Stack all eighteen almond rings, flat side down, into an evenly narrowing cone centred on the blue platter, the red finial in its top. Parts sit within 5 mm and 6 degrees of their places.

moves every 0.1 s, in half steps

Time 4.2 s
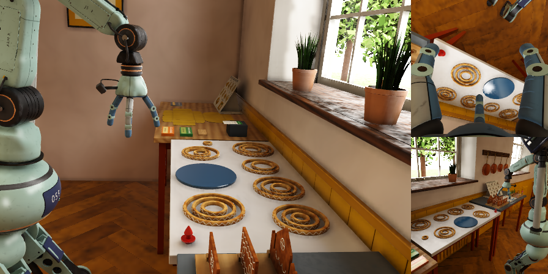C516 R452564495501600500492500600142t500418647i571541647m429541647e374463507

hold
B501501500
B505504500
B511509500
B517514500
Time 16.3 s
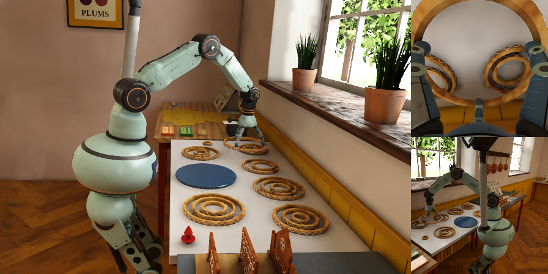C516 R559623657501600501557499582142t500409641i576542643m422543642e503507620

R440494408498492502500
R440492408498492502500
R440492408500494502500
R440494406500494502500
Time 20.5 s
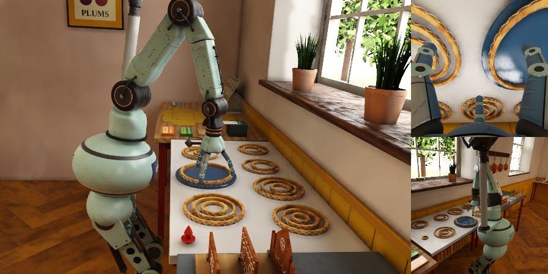C516 R515621547500600501542499591142t500415645i573542646m427542646e484479563

R512500389
R512500389
R510504392
R509508400
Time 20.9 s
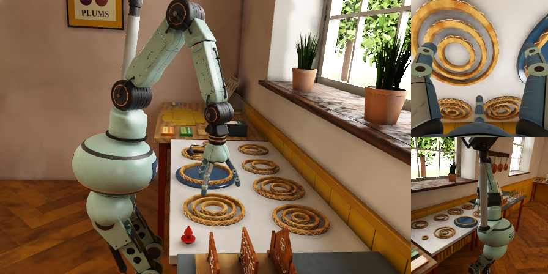C516 R518621522500600501542499591142t500415645i573542646m427542646e485483551

R507524426
R506536458
R504526480
hold
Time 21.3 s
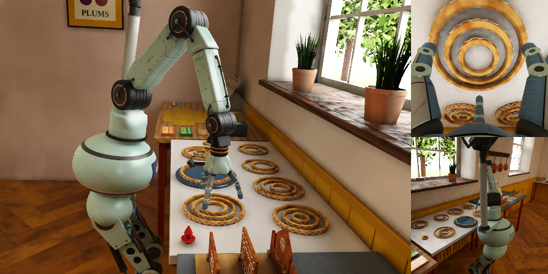C516 R519627511500600500542500591142t500415645i573542646m427542646e488489543

R498502500500500500500
hold
R500500500
R500502502
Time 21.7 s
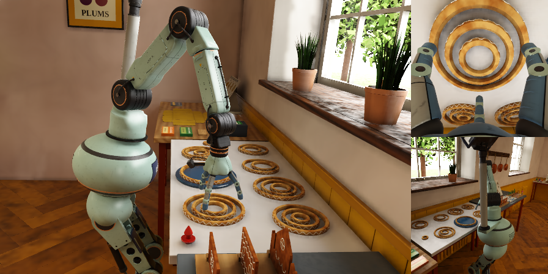C516 R519627511500600500542500591142t500415645i573542646m427542646e488489543

R498514500
R498528500
R498532498
R498530500
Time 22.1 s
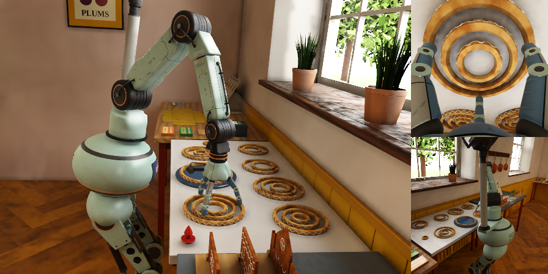C516 R518632511500600501542500591142t500415645i573542646m427542646e490492541

R500524500
R500520500
R500518500
R500516500
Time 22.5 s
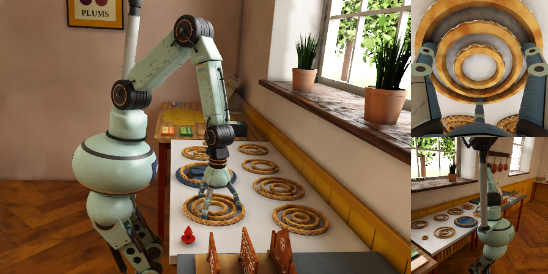C516 R518637511500600500542500591142t500416646i573542646m427542646e493496539

R500510500
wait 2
Rt500488493i509505495m491505494
Rt500480488i513508492m487508492
Rt500480487i514508491m486508491
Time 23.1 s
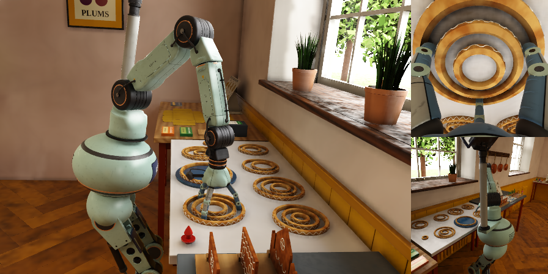C516 R518637511500600501542499591142t500415644i573541646m427542645e493496539

Rt500479486
R500504498t500478486i513510491m487509491
Rt500477487m487511491
hold
hold
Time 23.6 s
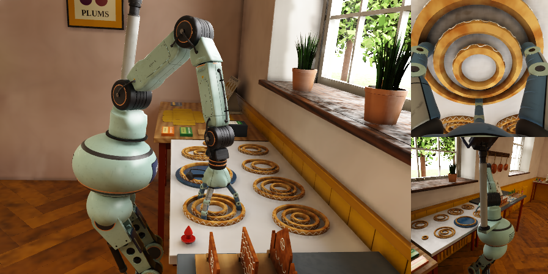C516 R518637511500600501542499591142t500413643i572540646m427541645e493496539

hold
R500492498
R500482498
R500474500
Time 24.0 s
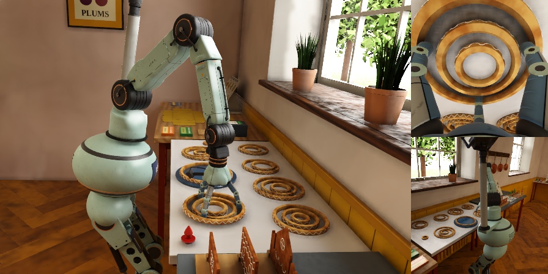C516 R518635511500600501542499591142t500412642i572539646m427539646e492495539

R498472500
R500482500
R500494500
hold
hold
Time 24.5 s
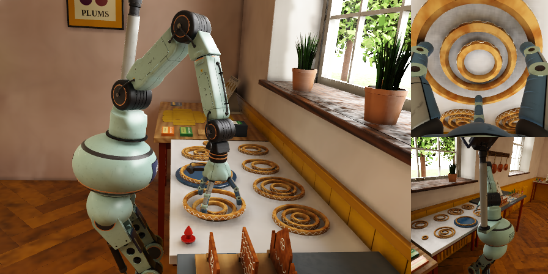C516 R518632511500600500542500591142t500412642i572539646m427539646e490492541

R500480504
R499462514
R496460542
R494468570
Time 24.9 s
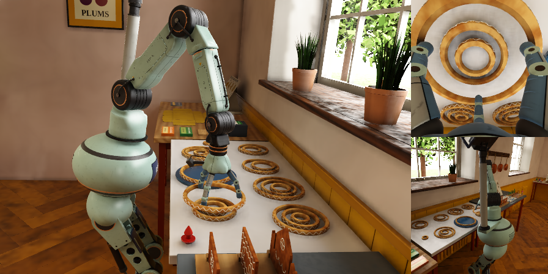C516 R518626515500600500542500591142t500411642i572539646m427539646e487487546

R492480590
R491490600
R493494602
R493496602
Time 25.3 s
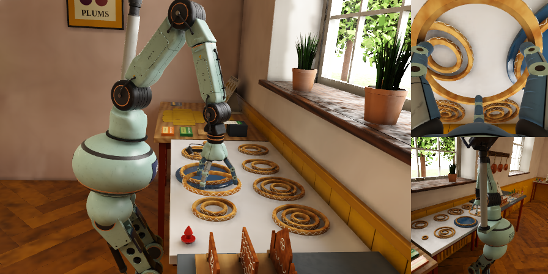C516 R516623536500600500542500591142t500411642i572539646m427539646e486481558

R491498602
R491500604
R491500604500500500500
R491498604
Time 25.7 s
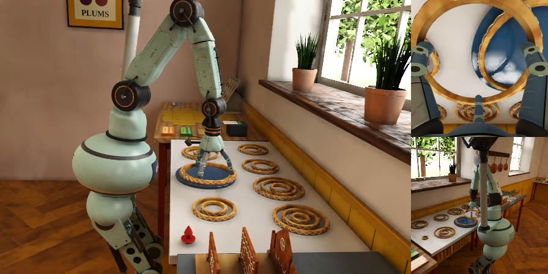C516 R514623559500600499542501591142t500411642i572539646m427539646e485479570

R493498604
R493502600
R494520584
R494536562
